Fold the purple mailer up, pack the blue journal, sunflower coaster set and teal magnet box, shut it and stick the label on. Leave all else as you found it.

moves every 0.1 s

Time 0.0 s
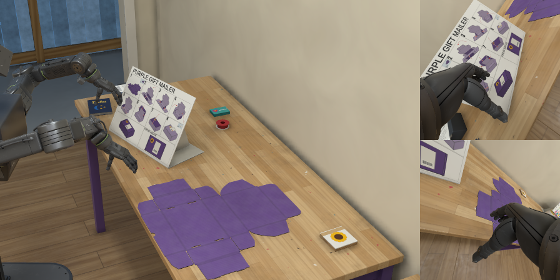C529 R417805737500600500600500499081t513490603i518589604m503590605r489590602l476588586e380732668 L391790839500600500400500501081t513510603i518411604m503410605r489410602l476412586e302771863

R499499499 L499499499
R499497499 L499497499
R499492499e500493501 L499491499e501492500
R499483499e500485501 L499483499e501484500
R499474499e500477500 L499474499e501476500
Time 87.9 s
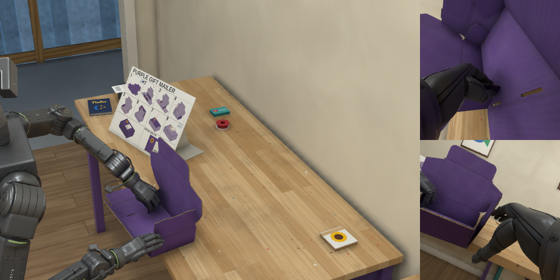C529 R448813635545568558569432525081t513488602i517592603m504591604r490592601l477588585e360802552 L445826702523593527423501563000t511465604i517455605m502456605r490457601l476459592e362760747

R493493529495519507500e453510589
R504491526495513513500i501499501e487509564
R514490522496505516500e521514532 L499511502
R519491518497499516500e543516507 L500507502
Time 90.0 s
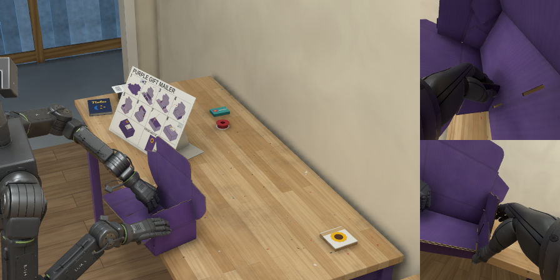C529 R453809646531581550584452525081t513487602i519596600m504591604r490592601l477589585e368809569 L445826703523593527422501563000t512465604i518455606m506457604r490459600l477460591e361760748

Ri500497502
R502501500i500497502
Ri500496502
Ri500496502
Ri500496502l500501499
Ri500496502
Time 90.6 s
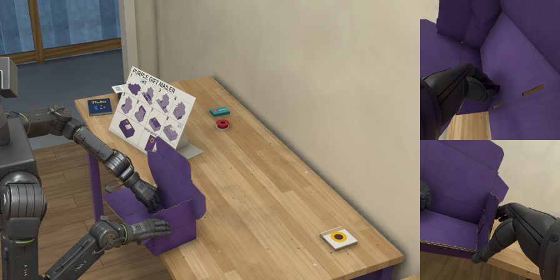C529 R453809646531581550584452525081t513487602i518593602m504591604r490592601l477589585e369809569 L445826703523594527422501563000t512465604i518455606m506457604r490459600l477460591e361760748

Ri500496502
Ri500495502
Rl499503498
R505501502500498500500e512500493
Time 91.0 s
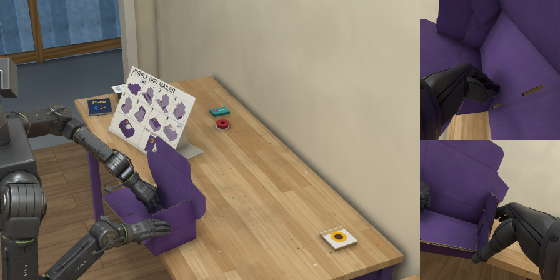C529 R453809646531581550584452525081t513487602i517591603m504591604r490592601l477588586e369809569 L445826703523594527422501563000t512465604i518455606m506457604r490459600l477460591e361760748

R512501505500494500500e528499485
R518500508499492502500t500499499i501498500m500502499r500501499l499503498e541499485
R521500511498492506500i501500499l499503498
R521500512496493509500t500498499i502503498m500503499r500503498l499505496
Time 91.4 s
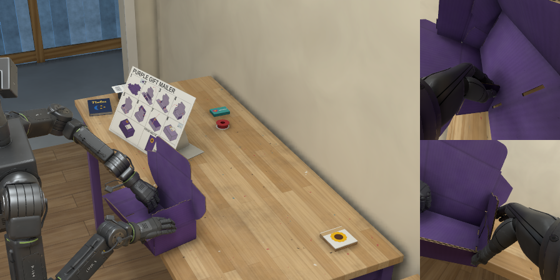C529 R457809649525582552583455531081t513485601i517589603m504593603r490593601l477589585e378809566 L445826703523593527422501563000t512465604i518455606m506457604r490459600l477460591e361760748

R520501513495494510500t499498498i502504497
R517501513494494509500t499497498i502506497m500503499r500503498l500505496
R514502512494493507500t499498498i502505497l500503498
R510503511493492506500t498497498i503506497m500503498r500503498l500503498
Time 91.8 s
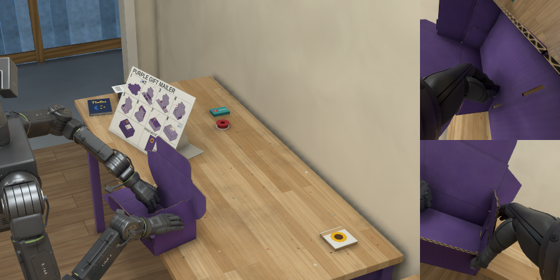C529 R462810652514587548585464539081t513481599i516596599m504596602r490596598l477592583e390809568 L445826703523593527422501563000t512465604i518455606m506457604r490459600l477460591e361760748

R507504510493490505500t499498498i503505497l499503498
R504504511491489504500t499499499i504504498l499503498
R501504511488486502500i503503498m500499500r500499501l500500499
R499504512485485500500t500508504i502497502m500496501r500496503l500497502
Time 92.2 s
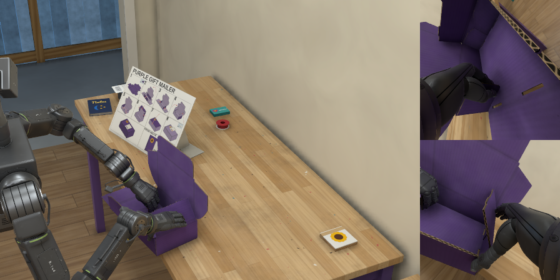C529 R463810654507591540581471551081t512479597i515602595m503598601r490597598l476594581e399807569 L445826703523593527422501563000t512465604i518455606m506457604r490459600l478461591e361760748

R496504512483483497500t501517507i502491505m500494502
R494505513482483496500t502527508i502486507m502491503
R492506513481482495500t501525506
R492507513480483496500t501518504i502491504l500499501
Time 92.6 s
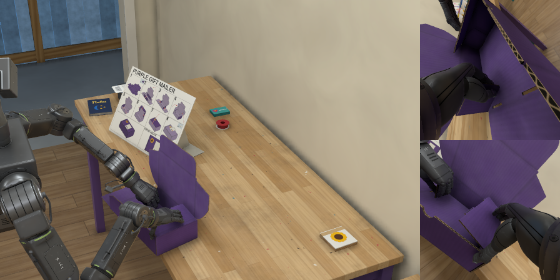C529 R461811656507597525570477568081t511489602i516592601m501596601r489594600l476592583e407804570 L445826703523593527422501563000t512465604i518455606m506457604r490459600l478461591e361760748

R494508511479485497500t501513503i502496502r500498501e530488509
R496509509478487499500t502507502i501501500m502495502l500498501e532486512
R498510508477489501500t502503501i501504499m502496502l500499501e540478509
R500509504480492502500t501499500i501505498m502497502e541474504
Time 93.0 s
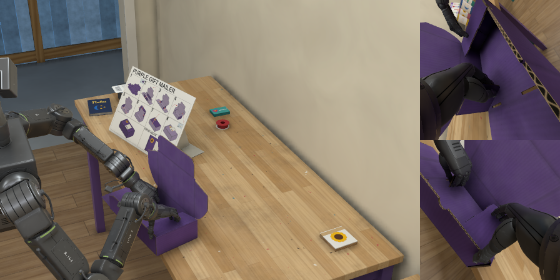C529 R459812658509600504560491580081t512489602i517593601m502595602r489594600l476590584e416800572 L445826703523593527422501563000t512465604i518455606m506457604r490459600l478461591e361760748

R501508501485495502500t501498499i501505498m502498501e532478501
Rt501497499i500504498
Rt500500499i500500501m501496502r501495502l500497502
R501504499498500502500t500499500i500500501m500499501r501497501l500499501
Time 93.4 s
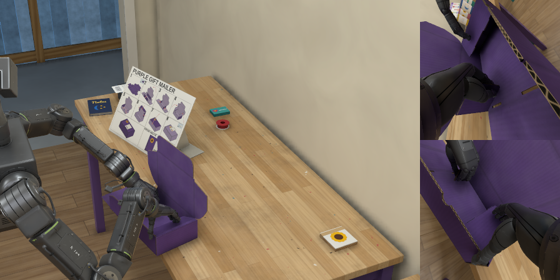C529 R459813658509599495557499582081t513487601i517597600m503594603r489595600l476589585e424794573 L445826703523594527422501563000t512465604i518455606m506457604r490459600l478461591e361760748

R501504500t500495498i500501500m500504498r501503497l500504497
Ri500501499m500506497r501504497
Rm500506496r500505496
Rl500503497
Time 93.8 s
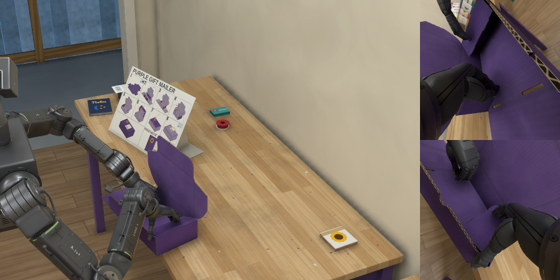C529 R459814658508600495558499582081t513481599i518597600m504599600r490599597l477592583e424794573 L445826703523594527422501563000t512465604i518455606m506457604r490459600l478461591e361760748

Rt498500500
Rt498500500l500503498
Rt499500500m499500501r500499501
R501499500497498503500m499499501e517485496
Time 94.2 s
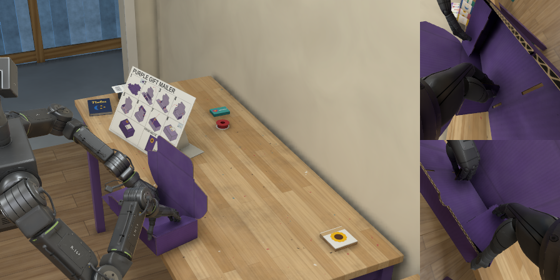C529 R459814658508600495558500582081t512481599i518597599m503600599r490600596l477595581e424794573 L445826703523594527422501563000t512465604i518455606m506457604r490459600l478461591e361760748

R502497500492496508500e543458494
R504495498486494512500m500498502r500499501e557440496
R506494496484492514500t500501500e555436501
R508494494485490514500m501497502r500499501e543443505
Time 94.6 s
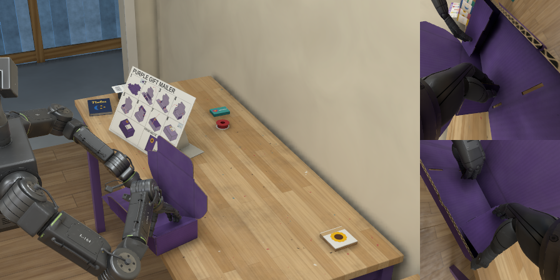C529 R459812658499598483551516585081t512481599i517597599m503601600r490600597l477595580e438781572 L445826703523594527422501563000t512465604i518455606m506457604r490459600l478461591e361760748

R508495494488487512500r500498501e530455505
R508497494491485511500t500502501r499496502l500498501e522464504
R508498495494482510500t500506502i500497502m499496501r499496502e517469503
R508500495496479509500t501514504i500492503m499494501r500494504l499497502e514471502
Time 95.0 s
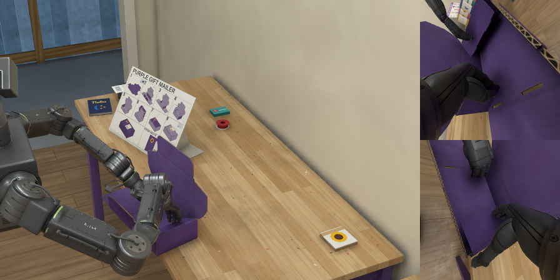C529 R461810656493596472534528590081t512485600i517596600m504597601r489599597l477592583e446768574 L445826703523594527422501563000t512465604i518455606m506457604r490459600l478461591e361760748

R508500495497476508500t501527506i500485505m500491502l499499501e513471503
R507501496498475508500t501526505i500486504m500492502r500492504l499498501e512472504
R506502496499475507500t501528502i500486503m500492502e510475505
R505503497500475505500t500517500i500489503m500491503r500492503l500497502e507481504
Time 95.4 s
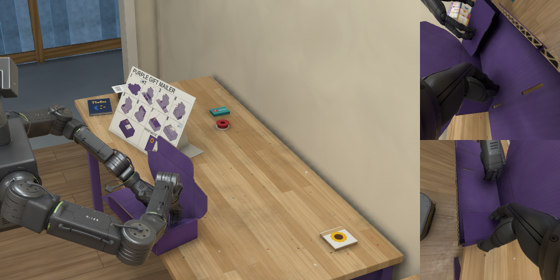C529 R463810655494595469507532595056t513515606i517579605m503589603r490595600l477589585e450760575 L445826703523594527422501563000t512465604i518455606m506457604r490459600l478461591e361760748

R504504497502475504500t500508500i500493503m500492503
R503505497504475503500t500502501r500491502l500495503
R503508497506475503500t499496501i500500501m500492501r500493501
R503510497507476502500m500489500
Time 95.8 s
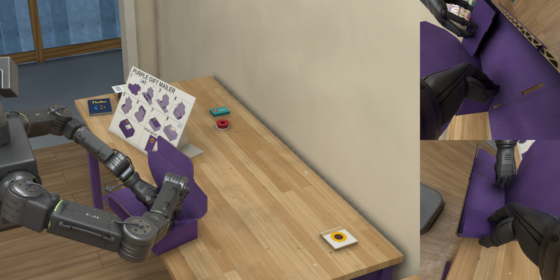C529 R464811655498596471485528595049t513518606i517575608m503584605r490586602l477585587e450758575 L445826703523594527422501563000t512465604i518455606m506457604r490459600l478461591e361760748

R502511497507477502500t499490500i500503499m500494500
R503511497507478502500t500482498i500507497m500499500r500497500l500501499 L498511499
R503511498507479503500t500484498l500498501 L498508499
R503513498507480504500t500489498i500502498m500497500r500496500l500497502 L499503499
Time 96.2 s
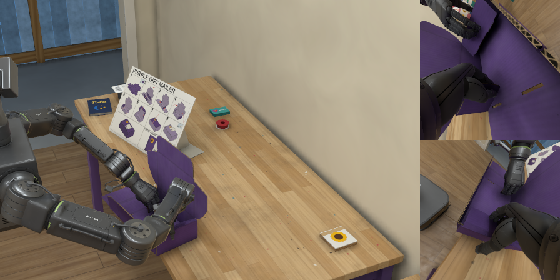C529 R465813655502598479462520590066t513502605i517580606m503581605r490582602l477584588e450760575 L445826703523594527422501563000t512465604i518455606m506457604r490459600l478461591e361760748

R503513499507481504500t500497500i500501500m500498501r500495500e499506507 L499498499
R503514499506484503500t500510501i500495501m500495501r500493500l500493503e499505507 L499496499
R502513498505487502500t500509501i500497501e500503508 L499495499
R500513498502491502500r499500500e500502509 L499495499
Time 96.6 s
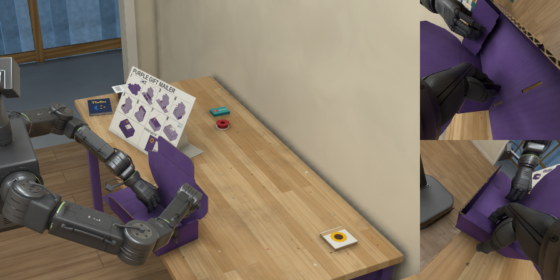C529 R466818655501599487444512582058t513507606i517577606m503578605r490575602l477577591e449762577 L445825703521594527422500563000t513465604i518455606m506456605r489458601l477460591e361760748

R498513499498495502500i500499500r500499500e501500512
R496514499493498502500t500502500i500498500m500498500l500499500e503496516
R495514500488500503500r500499500e504492522
R495512500487501504500r500499500l500499500e505490525
